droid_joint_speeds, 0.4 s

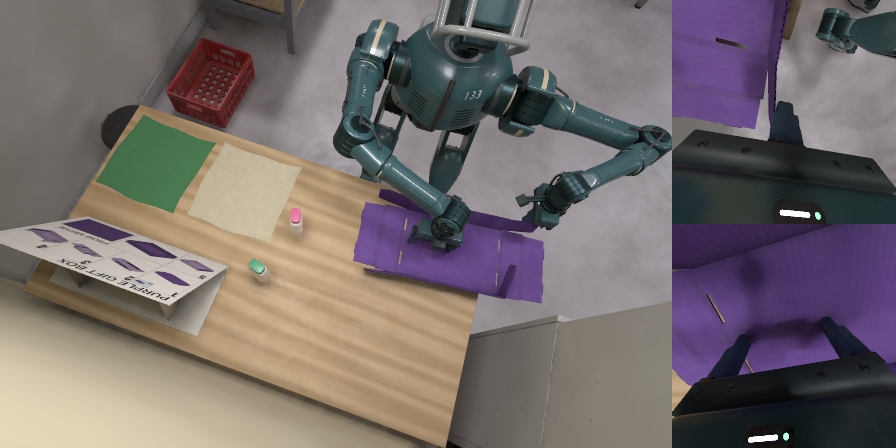R joints 101 -5 -102 72 -75 81 -112, 449 97 835, 0 0 -100, -11 99 0, 101. L joints 127 90 -117 135 -83 97 -38, 292 341 860, 1 0 -100, -99 -11 -1, 0. Torso joints 250. Base. Camera 867 -98 1883, -34 -6 -94, -32 94 5

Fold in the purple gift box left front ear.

[0.00, 0.00, 0.00, 0.00, 0.00, 0.00, 0.00, 0.08, 0.16, -0.30, -0.32, -0.39, 0.06, -0.24, -0.17, 1.00, 0.001, 0.000, 0.000, 0.000]
